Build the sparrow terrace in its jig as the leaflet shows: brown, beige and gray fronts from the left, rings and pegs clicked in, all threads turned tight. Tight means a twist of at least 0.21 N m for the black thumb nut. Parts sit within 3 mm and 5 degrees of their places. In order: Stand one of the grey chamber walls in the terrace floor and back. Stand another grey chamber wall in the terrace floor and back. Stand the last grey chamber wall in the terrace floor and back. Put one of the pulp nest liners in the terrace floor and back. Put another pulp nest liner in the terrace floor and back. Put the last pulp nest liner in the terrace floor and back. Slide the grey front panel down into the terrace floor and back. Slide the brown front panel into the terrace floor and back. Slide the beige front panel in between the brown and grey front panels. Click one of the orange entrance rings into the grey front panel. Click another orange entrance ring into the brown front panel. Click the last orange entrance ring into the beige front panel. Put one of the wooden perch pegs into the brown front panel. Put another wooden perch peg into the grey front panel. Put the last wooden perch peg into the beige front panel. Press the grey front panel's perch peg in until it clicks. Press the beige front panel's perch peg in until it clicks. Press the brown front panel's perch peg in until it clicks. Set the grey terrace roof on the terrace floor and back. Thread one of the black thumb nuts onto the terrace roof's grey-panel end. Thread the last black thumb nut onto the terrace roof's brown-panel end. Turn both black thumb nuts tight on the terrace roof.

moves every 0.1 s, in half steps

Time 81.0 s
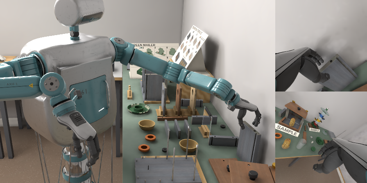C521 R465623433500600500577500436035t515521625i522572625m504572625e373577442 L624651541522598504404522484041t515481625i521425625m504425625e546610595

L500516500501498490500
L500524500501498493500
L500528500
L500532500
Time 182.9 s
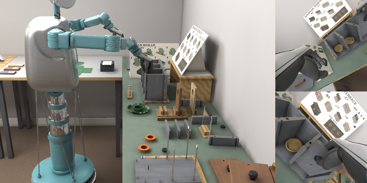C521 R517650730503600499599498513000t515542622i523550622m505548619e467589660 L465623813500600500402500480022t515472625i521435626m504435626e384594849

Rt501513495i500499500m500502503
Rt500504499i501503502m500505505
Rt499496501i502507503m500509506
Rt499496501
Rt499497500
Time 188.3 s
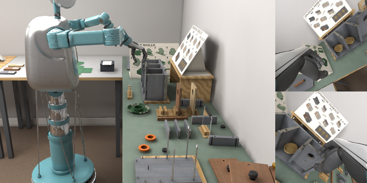C521 R504630727513599501599487505030t515524624i524570626m506570625e466578652 L465623812500600500402500480022t515472625i521435626m504435626e384593849

R472502491
R490502499500500497500
hold
hold
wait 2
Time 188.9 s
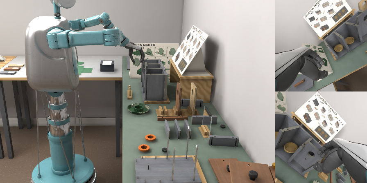C521 R501631726515599501599485505030t515524624i524570626m506570625e466578651 L465623813500600500402500480022t515472625i521435626m504435626e384593849

hold
R500502500
Re500494503
hold
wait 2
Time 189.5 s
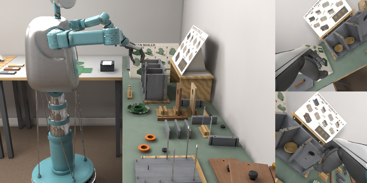C521 R501631726515599501599485505030t515524624i524570626m506570625e466577651 L465623812500600500402500480022t515472625i521435626m504435626e384594849

R500500500
R499514499500500494500t500504500i500494500m500495500
R497538497501500482500
R494566492501500467500t500504500i500494500m500495500
R493586490501500456500t500504500i500494500m500495500e501558516
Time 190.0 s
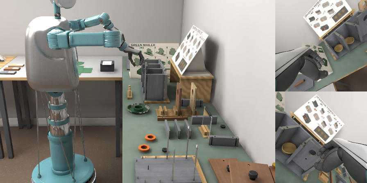C521 R501636726524597501597476504022t515528624i524565626m506565625e467583652 L465623812500600500402500480022t515472625i521435626m504435626e384594849

R490600490501500451500i500494500m500495500e499572527
R490604490503500449500t500503500i500494500m500495500e493586535
R493602490503500449500t500504501i500495500m500495500e486594540
R501598493504498451500t500504500m500495500e476606535
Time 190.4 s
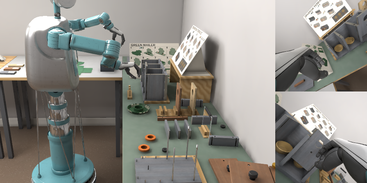C521 R501656723556583502583444504013t515531624i524558626m506560625e465600659 L465623813500600500402500480022t515472625i521435626m504435626e384593849

R510584496503498458500t500505500m500497500e467606521
R521562499501498470500t500504499i499498499m500498499e467586510
R528542500500500480500t501510497i499495498m500496498e473560504
R528534500500500486500t500501500i500500499m500499500e476548501
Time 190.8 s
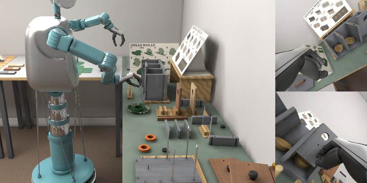C521 R505672722577564504564423503002t515538624i524554625m506555625e459618662 L465623812500600500402500480022t515472625i521435626m504435626e384594849

R520524500500500492500t500500501m500501501e482534501
R510510499i500503501m500502501
R503500500
hold
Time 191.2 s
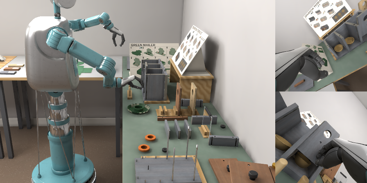C521 R508675722579561504561421503003t515538625i524556625m506556625e457622662 L465623812500600500402500480022t515472625i521435626m504435626e384594849

hold
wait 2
R508500500
R516500501e496508496
R518500501e494510494
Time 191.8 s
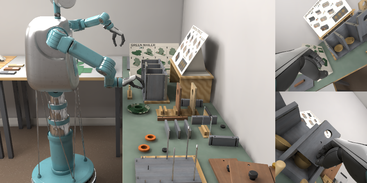C521 R510675723579561504561421503003t515538625i524556625m506556625e456622662 L465623813500600500402500480022t515472625i521435626m504435626e384594849

R514502500e494510494
R514500500
R516502499m500503501
R516502499500500500500
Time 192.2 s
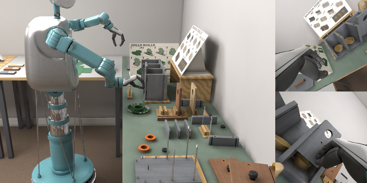C521 R511675723579561504561420503000t515538625i523554625m506551623e456624661 L465623812500600500402500480022t515472625i521435626m504435626e384593849

R516504499i501502501m501506503
Ri501503501m501508504
Ri501504501m501509504
Ri501505502m501510505
Rm501511505
Ri501506502m501512505
R518506499m501513505
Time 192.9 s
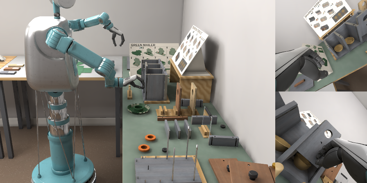C521 R511675723580560504560420503000t515538625i523553625m506552624e456624661 L465623812500600500402500480022t515472625i521435626m504435626e384594849

R521506499
R523508500i502507502m501514505
R525510500m501515505
hold
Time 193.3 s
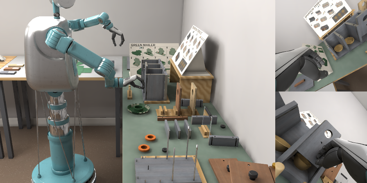C521 R511675723580560504560420503000t515538625i523554625m506552624e455624661 L464623812501600500402501480022t515472625i521435626m504435626e384593849

R525506500i502508502m502516505
hold
R527506499i502508502m502517505
R527508499i502509502
Rm502518506
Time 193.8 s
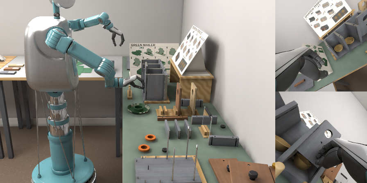C521 R511675723580560504560420503001t515538625i524554625m506553624e455624661 L465623812501600500402501480022t515472625i521435626m504435626e384594849

Rm502518506
Ri502509503m502518506
Rm502519506
hold
R523502500
R516500501m502519507
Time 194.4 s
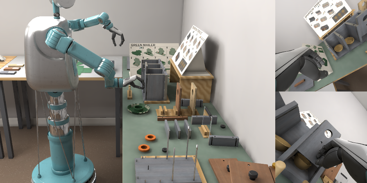C521 R511675723580560504560420503003t515538625i524556625m506555625e455625661 L465623812501600500402501480022t515472625i521435626m504435626e384594849

R510500501m502519506
R507498501
R507496501
R510496501i501505501m502515503
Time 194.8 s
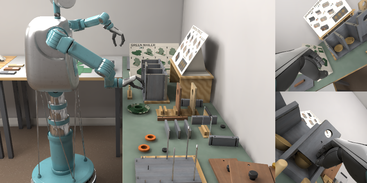C521 R510676723579561504561421503007t515538625i525559626m507559627e455625661 L465623812500600500402500480022t515472625i521435626m504435626e384594849

R510502501i501503501m502513503e496508496
R510510501m502512503e492514497
R510520501i500501501m501511503
R513526501i500499500m501508503
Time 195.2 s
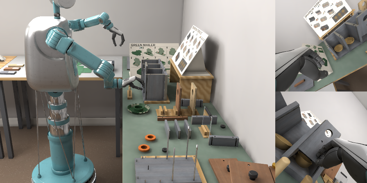C521 R510677723580560504560420503009t515538625i525561627m507562627e453627661 L465623812500600500402501480022t515472625i521435626m504435626e384594849

R514520500m501506502
Ri500498499m501505502
Ri499497499m500505502
Ri499497499m500504502
Rm500504502
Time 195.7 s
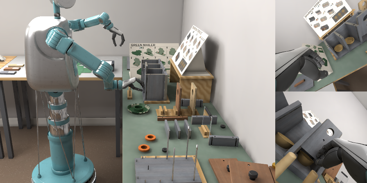C521 R510679723580560504560420503006t515538625i524557626m507560627e453628662 L465623813500600500402500480022t515472625i521435626m504435626e384594849

R508504497m500503502
R503504497
R497504497m500502501
R492504497m500501500
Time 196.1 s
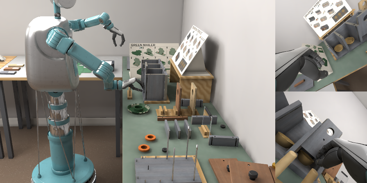C521 R510680723580560504560420503006t515538625i524556626m507560628e453628661 L465623813500600500402500480022t515472625i521435626m504435626e384594849

R490500499m499499500
R489494500m499496498
R489488500m500496498
R489482500m500497498
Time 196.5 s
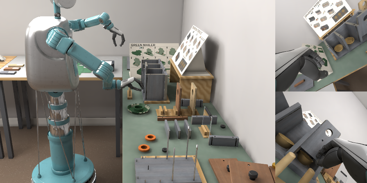C521 R507678723579561504561421503004t515538625i524556626m506557626e453628660 L465623812500600500402500480022t515472625i521435626m504435626e384594849

R492482500m500498499
hold
hold
hold
R511508494
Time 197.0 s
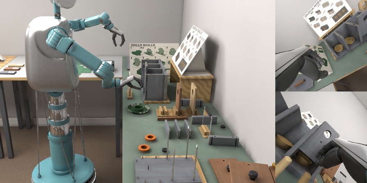C521 R506676723579561504561421503004t515538625i524556626m506556625e453627659 L465623813500600500402500480022t515472625i521435626m504435626e384594849

R524514490
R528512492
R523506497
R517502500
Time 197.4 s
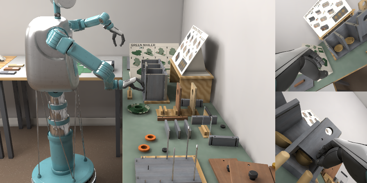C521 R511678721579561504561421503002t515538625i524556626m506554624e453628659 L465623812500600500402500480022t515472625i521435626m504435626e384594849

R518504501
R523508500i500501500m501504502
R525510500m501506503e503494511
R524508499i501504501m501509504
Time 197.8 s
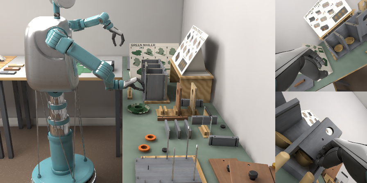C521 R512679722580560504560420503000t515538625i523552624m506549622e453628660 L465623812501600500402501480022t515472625i521435626m504435626e384594849

Ri501506502m501511505
Ri502507503m501513506
Ri502508503m501515507
Ri502509503m501516507
R524508499i502510503m501517507
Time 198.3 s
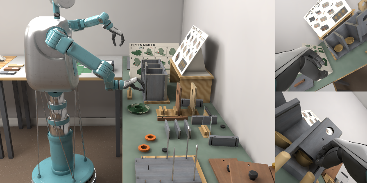C521 R512679722580560504560420503000t515538625i523552624m506550623e453627661 L465623812501600500402501480022t515472625i521435626m504435626e384594849

R527508499i502510503m502518507
R528508497m502518505
R530510496i502509502m502518505
R531508494i502510503m502519506
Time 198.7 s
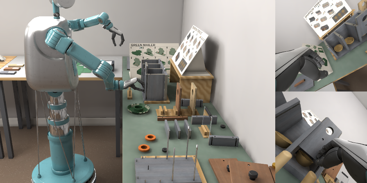C521 R512679722580560504560420503000t515538625i523554624m506552623e453628661 L464623812501600500402501480022t515472625i521435626m504435626e384593849

R534506494m502519506
Ri502510503m502520507
R533508496i503511503m502521507
hold
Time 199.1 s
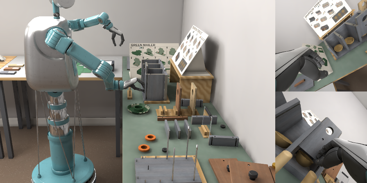C521 R512679722580560504560420503001t515538625i523554625m506553624e453628661 L464623812501600500402501480022t515472625i521435626m504435626e384593849

Ri503511503m502522507
Ri503512503
R535506496m501523506
hold
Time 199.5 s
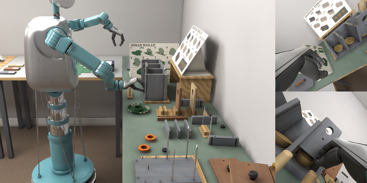C521 R512679722580560504560420503001t515538625i524554625m506553625e453628661 L464623812501600500402501480022t515472625i521435626m504435626e384593849

Ri503512503m501523506
R535506496
Ri503513503m502524506
R533504496
R523500494m502524506
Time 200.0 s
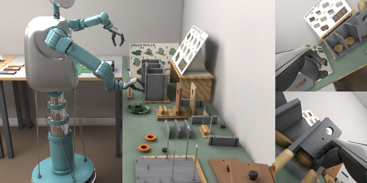C521 R512680722580560504560420503003t515538625i524556625m506555625e453628661 L464623812501600500402501480022t515472625i521435626m504435626e384593849

R514496494
R507490496m501522506
R503488497
R503488497i501506502m501517505
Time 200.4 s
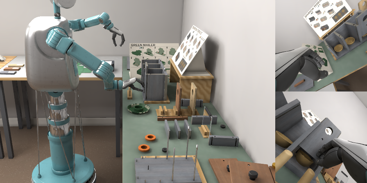C521 R510679722579561504561421503010t515538625i526563627m507563628e453628660 L465623812500600500402500480022t515472625i521435626m504435626e384593849

R503494497i500503501m501514503
R501496499i500500501m501510503
R499496499i500498500m501508502
R497494497i499494499m500505502
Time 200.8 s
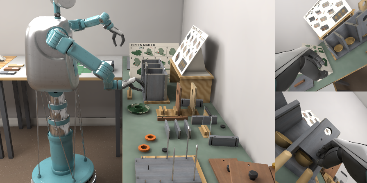C521 R509679721579561504561421503013t515538625i526563628m507567629e453628659 L465623812500600500402500480022t515472625i521435626m504435626e384593849

R496494499i498493498m500502501
Ri498494498m500498500
Rm500494498
Rm499490496
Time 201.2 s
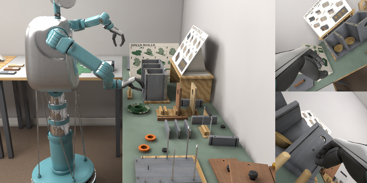C521 R509678721579561504561421503008t515538625i524556626m507565629e453628658 L465623812500600500402500480022t515472625i521435626m504435626e384593849

Rm499490496
Rt500499500i500501500m499495498
R483486500t500493500i500507500m500504499
R465466499500500503500t500488500i500512500m500511500e513484484
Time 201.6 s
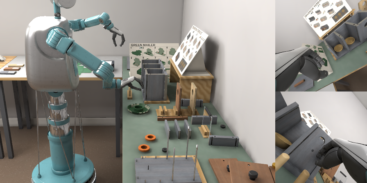C521 R506676721579561504561421503011t515534625i523560626m506560626e453627658 L465623813500600500402500480022t515472625i521435626m504435626e384593849

R458438497499500516500e524462470
R463414497499500530500m500506500e531444458
R473398487499502541500e531432446
R484400473499502544500e526428441
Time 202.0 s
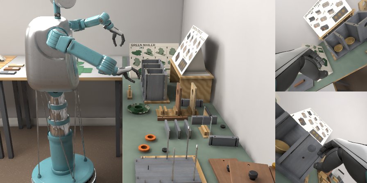C521 R499658719563577503577437503027t515526625i523568626m506568626e459617649 L465623813500600500402500480022t515472625i521435626m504435626e384594849

R504424445500502537500e513434425
R523452418500502525500e496446408
R533472402500504520500e482456400
R537476398500504517500e473458402
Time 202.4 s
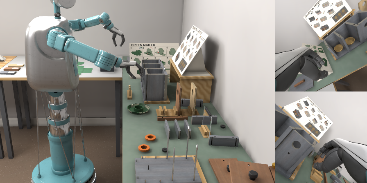C521 R503649702548588502588452502028t515526625i523568626m506568626e459605631 L465623812500600500402500480022t515472625i521435626m504435626e384593849

R537480398500504514500e466458407
R537480398500504514500e459458411
R537478398500504514500e455460421
R537480398501504516500e452462429
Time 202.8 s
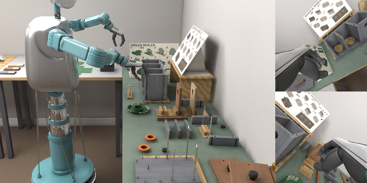C521 R510645680538592501592462499028t515526625i523568626m506568626e451596612 L465623812500600500402500480022t515472625i521435626m504435626e384594849

R537482398501504516500e451464436
R537484398500504514500
R537486398500504514500
R538490397500506514500
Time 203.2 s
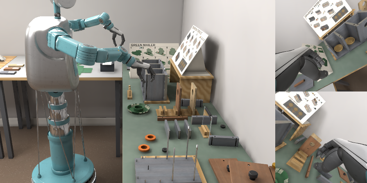C521 R518642659528596500596472496028t515526625i523568626m506568626e440590601 L465623812500600500402500480022t515472625i521435626m504435626e384594849

R538494397501506516500
R537498398500504517500
R537498398499504516500
R536500397500504514500
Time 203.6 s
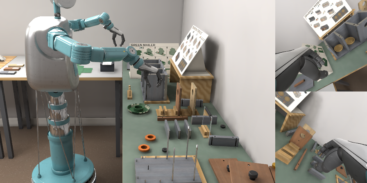C521 R525641637516599500598484493028t515526625i523568626m506568626e435588596 L465623812500600500402500480022t515472625i521435626m504435626e384594849

R537500395500504514500e497486497
R538498397500504514500
R538498400500504514500
R536500402500504514500
